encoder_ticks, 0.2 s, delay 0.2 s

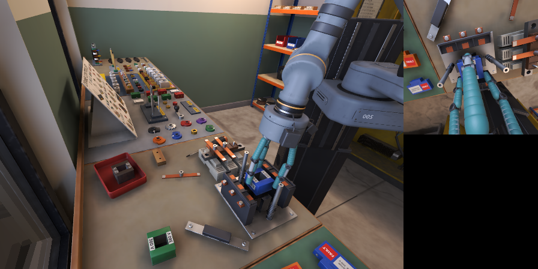R joints -9 89 37 130 25 8 -84, 281 -290 952, 7 -11 -99, -42 -90 7, 70. Torso joints 880. Base. Camera 712 -408 1345, -83 -11 -54, -16 99 4
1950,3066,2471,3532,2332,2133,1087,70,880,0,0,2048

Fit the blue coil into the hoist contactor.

1871,3146,2528,3476,2372,2129,1044,56,880,0,0,2048
